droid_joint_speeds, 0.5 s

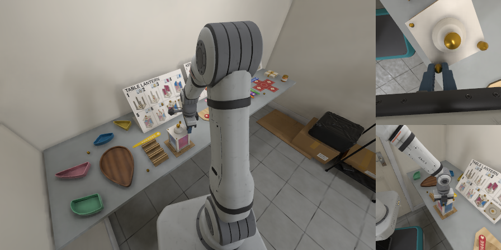R joints 0 22 120 0 38 90, 502 -1 141, 0 0 -100, 100 -1 0, 13. Torso joints 485. Base. Head -14 47. Camera 0 131 736, 66 -17 -73, -24 -97 0

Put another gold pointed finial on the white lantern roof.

[0.00, 0.00, 0.00, 0.01, -0.01, 1.57, 0.92, 0.000, 0.000, 0.000, 0.000, 0.00, 0.00]
